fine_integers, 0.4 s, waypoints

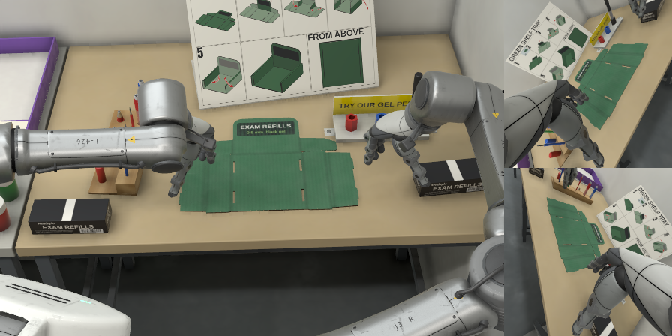R 522 -611 120, -9 -17 -98, 87 47 -16, 104, tips 9 -10 133, 25 112 135, 7 113 135, -11 113 131. L 588 -242 129, -7 18 -98, -81 56 16, 104, tips 9 10 133, 25 -112 135, 6 -113 135, -11 -113 131. Base. Camera -405 -182 1107, 70 -12 -70, -20 -98 -3
52233,-61102,11973,15821,26912,-2966,10370,875,-1001,13306,2489,11229,13490,652,11271,13533,-1139,11312,13134,58847,-24201,12929,-14316,27621,2965,10370,877,990,13309,2490,-11246,13484,648,-11255,13531,-1136,-11313,13132,0,0,0

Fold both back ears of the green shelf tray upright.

52026,-61077,12046,15817,26908,-2967,10370,876,-993,13308,2491,11221,13493,655,11266,13535,-1140,11305,13136,58690,-24168,13017,-14317,27619,2956,10370,877,990,13309,2490,-11246,13484,648,-11255,13531,-1137,-11314,13133,2677,-209,112
